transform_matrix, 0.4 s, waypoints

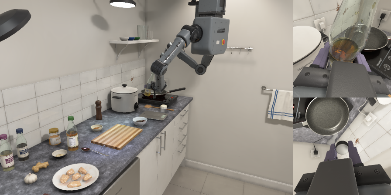R 498 -43 404, 54 1 -84, 43 86 29, 32. L 472 161 227, 84 -49 -24, -54 -82 -20, 60. Base. Camera -827 1715 708, 62 -73 -28, -76 -65 1
right matrix: -0.722 0.431 0.542 0.498 0.517 0.856 0.009 -0.043 -0.460 0.287 -0.841 0.404; gripper: 0.032
left matrix: 0.104 -0.537 0.837 0.472 -0.294 -0.821 -0.490 0.161 0.950 -0.195 -0.243 0.227; gripper: 0.060
base: 0.000 0.000 0.000

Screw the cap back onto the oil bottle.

right matrix: -0.796 0.271 0.542 0.497 0.325 0.946 0.004 -0.042 -0.511 0.179 -0.840 0.403; gripper: 0.000
left matrix: -0.120 -0.608 0.785 0.543 -0.338 -0.718 -0.608 0.087 0.933 -0.338 -0.120 0.246; gripper: 0.050
